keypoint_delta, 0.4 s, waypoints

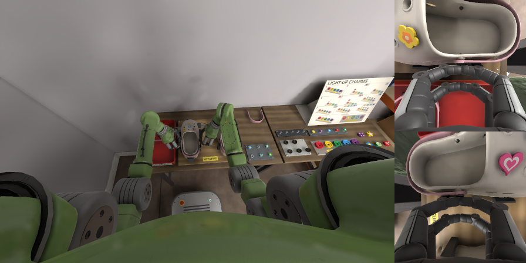R 34 725 344, -39 89 -22, -6 21 98, 0, tips 18 -6 129, 18 5 129, -18 5 131, -18 -6 131. L -119 724 334, 38 92 -4, 7 -7 -99, 0, tips 18 6 130, 18 -4 129, -18 -5 131, -18 6 131. Base. Head -5 60. Camera 775, 0 87 50, 100 0 0

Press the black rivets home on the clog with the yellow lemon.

R510457500533516511529514524t500490501i500511501m500509499r500491499 L494466508474506480474509492t500509500i500489500m500490499r500509499 B500500500 E501500
